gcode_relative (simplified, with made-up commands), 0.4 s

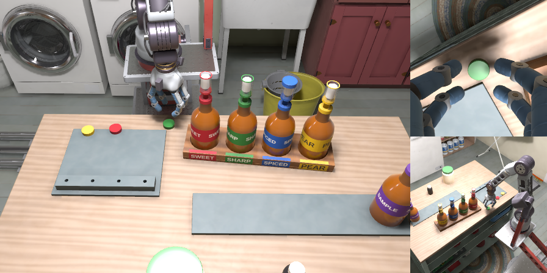R 612 38 71, 0 1 -100, 50 87 1, 36, tips 18 -26 147, 18 26 147, -18 26 147, -18 -26 147. Base. Camera 1485 74 862, -68 6 -73, 8 100 1

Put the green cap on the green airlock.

G91 G1 X6.2 Y-4.3 Z-13.1 A-0.3 B0.3 C2.0 S36.1
